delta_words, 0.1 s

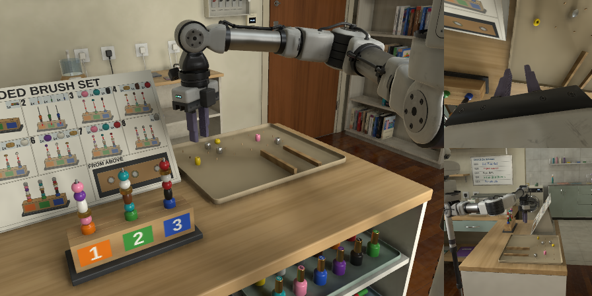R -64 292 777, 1 100 2, 60 -2 80, 28. Base. Camera 426, -1 39 92, 100 3 0

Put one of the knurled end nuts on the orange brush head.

R right 8 down 15 away 33 ccw 10 B500500500
